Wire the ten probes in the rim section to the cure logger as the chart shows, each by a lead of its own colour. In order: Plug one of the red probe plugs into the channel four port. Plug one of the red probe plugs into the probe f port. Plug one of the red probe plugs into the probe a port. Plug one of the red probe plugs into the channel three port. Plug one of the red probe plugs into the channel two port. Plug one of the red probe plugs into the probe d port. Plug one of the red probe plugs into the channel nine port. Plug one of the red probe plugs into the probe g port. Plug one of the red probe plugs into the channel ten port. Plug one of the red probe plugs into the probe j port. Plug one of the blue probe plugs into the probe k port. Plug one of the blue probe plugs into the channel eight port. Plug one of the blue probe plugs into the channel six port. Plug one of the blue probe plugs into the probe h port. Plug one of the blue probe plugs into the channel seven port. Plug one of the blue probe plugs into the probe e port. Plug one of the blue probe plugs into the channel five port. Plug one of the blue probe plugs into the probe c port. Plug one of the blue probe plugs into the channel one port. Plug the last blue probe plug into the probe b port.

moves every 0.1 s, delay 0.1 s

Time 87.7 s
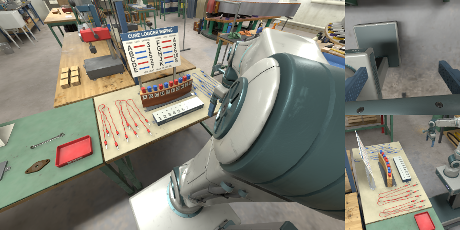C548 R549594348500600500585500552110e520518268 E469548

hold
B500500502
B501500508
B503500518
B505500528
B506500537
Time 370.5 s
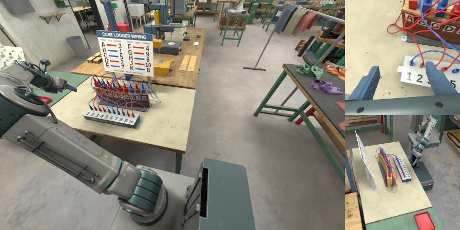C547 R344604399498581559600500504071e405548301 E423547

R488496485
R495499493
hold
hold
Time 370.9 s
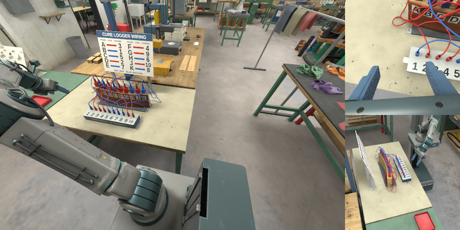C547 R341603395498582558600500504071e404548299 E423547

hold
hold
hold
hold
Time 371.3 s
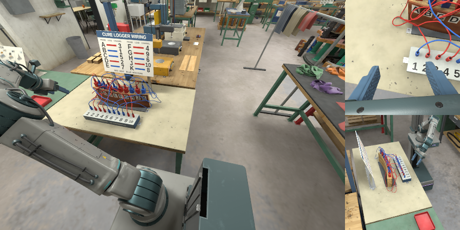C547 R341603395498582558600500504071e405548299 E423547

hold
hold
hold
hold
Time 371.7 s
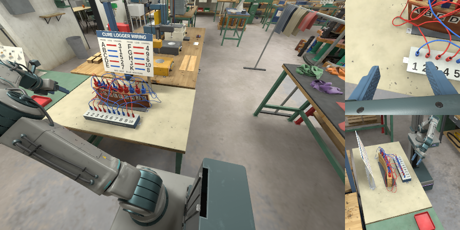C547 R341603395498582558600500504071e405548299 E423547

done
